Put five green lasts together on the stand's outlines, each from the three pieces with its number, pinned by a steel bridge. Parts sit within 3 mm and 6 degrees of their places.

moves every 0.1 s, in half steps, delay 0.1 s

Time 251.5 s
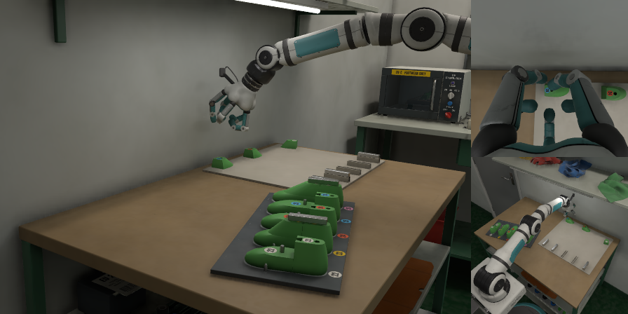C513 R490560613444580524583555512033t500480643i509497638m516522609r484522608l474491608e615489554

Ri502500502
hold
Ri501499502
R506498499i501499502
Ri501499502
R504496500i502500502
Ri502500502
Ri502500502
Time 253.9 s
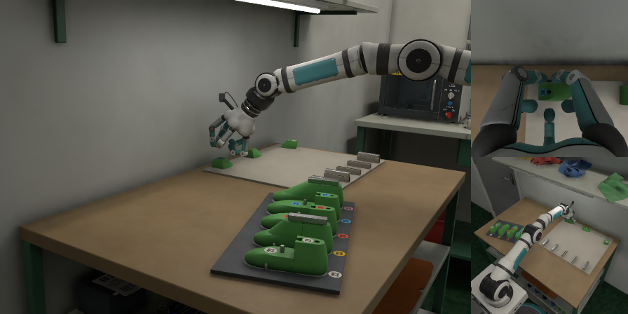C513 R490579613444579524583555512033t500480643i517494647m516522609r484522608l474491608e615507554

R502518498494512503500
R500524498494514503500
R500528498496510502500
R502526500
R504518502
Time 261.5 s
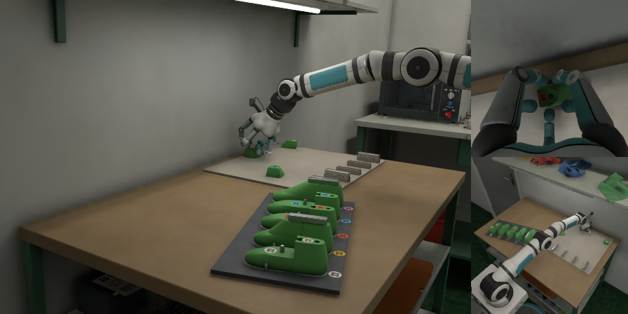C513 R514587650451581531583554489032t500482640i517495647m516522609r484522608l474491608e623512570

hold
hold
Rt500499501
Rt500498502
R504498498t500499501
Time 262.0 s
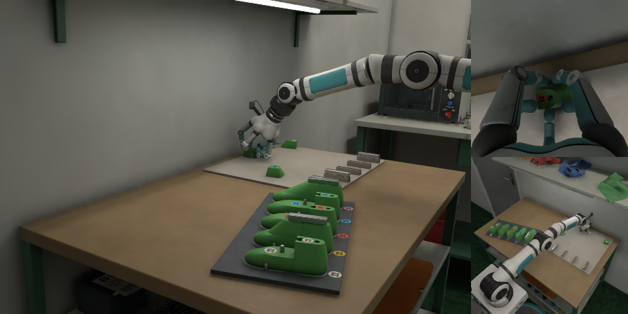C513 R513589650451581531583555489031t500483640i517495647m516522609r484522608l474491608e623514570

R507498495t500501498
R511498493t500501499
R513496492t500501499
R515496492498500500500
R520498486498500498500t500501498
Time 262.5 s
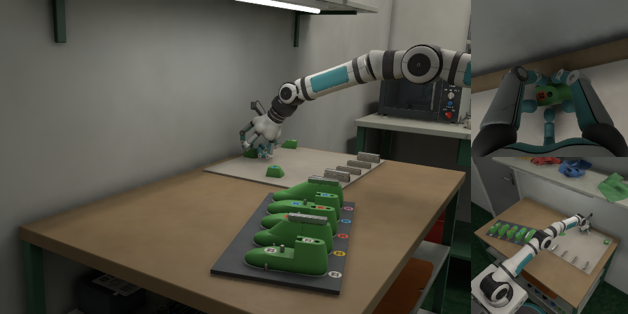C513 R515589649451581531583555489032t500482640i517495647m516522609r484522608l474491608e624509569

R528498479
R535496474498498496500t500501499
R543496471t500500502i500500499
R548498466496498496500t500499502
R550498462495498495500t500501499
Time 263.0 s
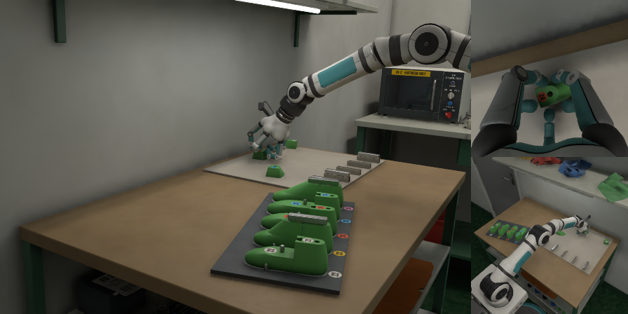C513 R523589643452583530584553489031t500483639i518494647m516522609r484522608l474491608e627495567

R552498462497498494500t500500499i499501499
R552498460497498494500t500500499
R552498462495498495500t500501499i499501500
R550498464495496495500t500501500i499501501
R548498466t500500501
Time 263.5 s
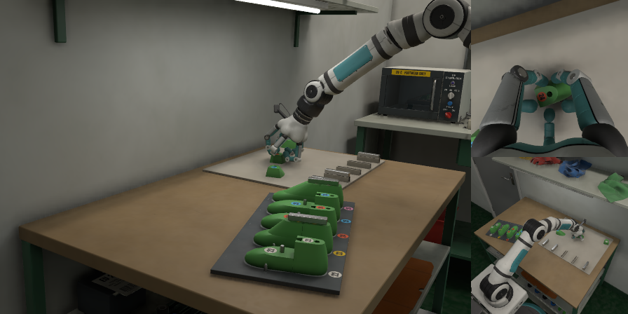C513 R537589632455585526587549489031t500483639i517494646m516522609r484522608l474491608e633480563

R544498467496498496500
R539498471t500499502i498502499
R532498478498500496500t500499501i498503498
R522498483t500501499i499503498
R513498488498498498500t500500499i500502499
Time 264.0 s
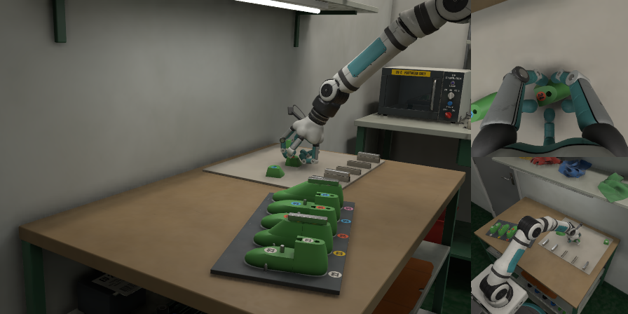C513 R548589624457587523588546489032t500482641i517495647m516522609r484522608l474491608e638471560

R507498495t500500499i501500499
Rt500500499i501498500
Rt500501500i501497501
Rt500500501i500498501
Rt500499501i500500501
Rt500498502
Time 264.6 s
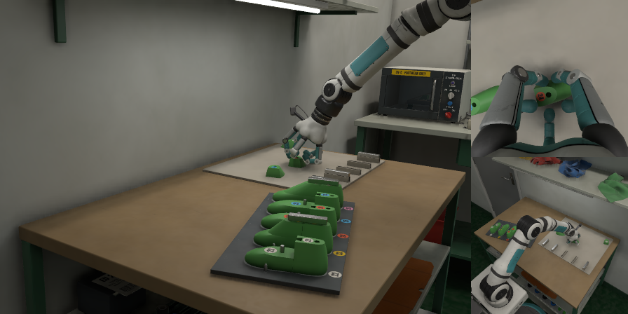C513 R549589623458588522589545490031t500483640i518493647m516522609r484522608l474491608e638470559

Rt500499501
R500498500t500501499
Rt500501499
Rt500501499
Rt500500499
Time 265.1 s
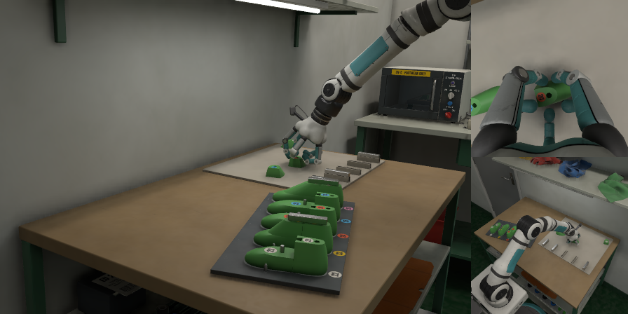C513 R549589623458588522589545490031t500483640i518494647m516522609r484522608l474491608e638470559

hold
R502496502t500499500
R500490502t500499501
R500480502t500499502
R500472502t500500501
R502464516502502500500t500502498
R503456544502506500500t500501499
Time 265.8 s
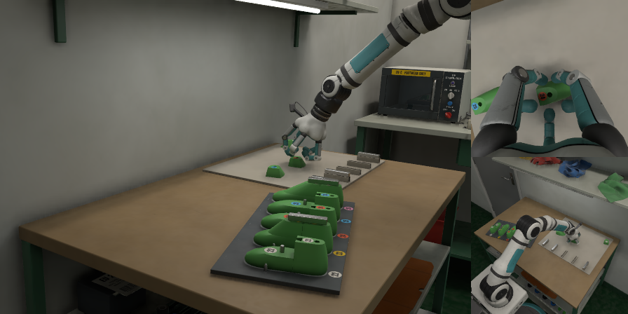C513 R549585623458588522589545490032t500482641i518494647m516522609r484522608l474491608e639468559

R505458574502510502500t500501499
R507470598504514504500
R509482610506516503500
R507488614506516503500t500499501
R507492614507516505500
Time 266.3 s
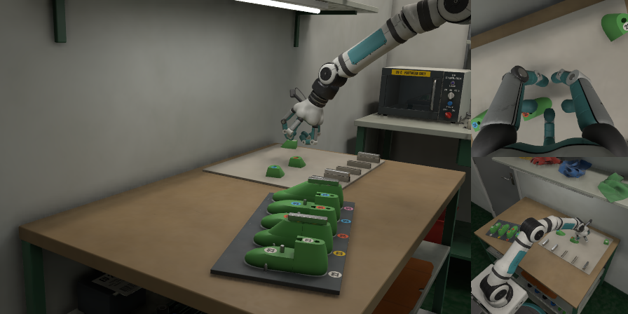C513 R549577645460587529587547482031t500484639i518494647m516522609r484522608l474491608e640473565

R507496612509518505500t500498502
R507498610509518507500t500499501
R507498608507516507500t500501499
R505500596507514505500t500501499
R505504578507510505500t500501499
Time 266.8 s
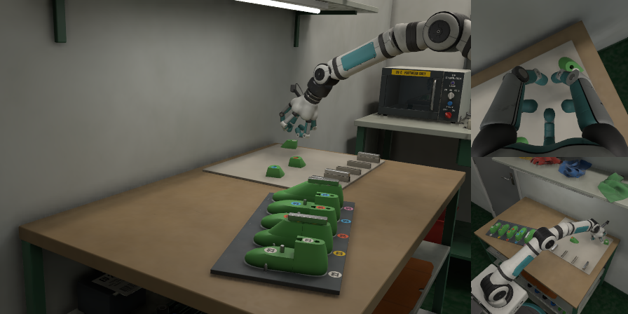C513 R550576677461583540581552472032t500482641i518494647m516522609r484522608l474491608e639492578

R504510552504506504500t500500499
R503516528
R501514510t500499500
Rt500499501
Rt500499502
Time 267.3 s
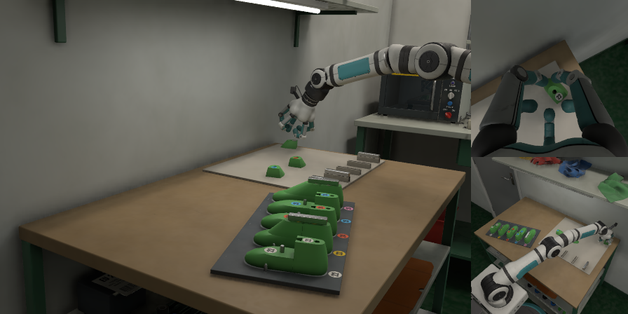C513 R551579690462581544578554469032t500483639i518494647m516522609r484522608l474491608e638509584

Rt500500501
Rt500501498
Rt500501499
Rt500501499
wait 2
Rt500499501
hold
Rt500498502
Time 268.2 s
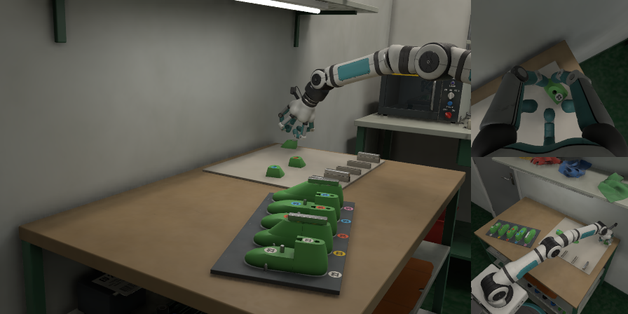C513 R551579690461581545578554469031t500483639i518494647m516522609r484522608l474491608e638508584

Rt500499501
Rt500501498
Rt500501499
R502498498t500501499
R502502498502502500500t500501499
R502508498502504500500t500501500
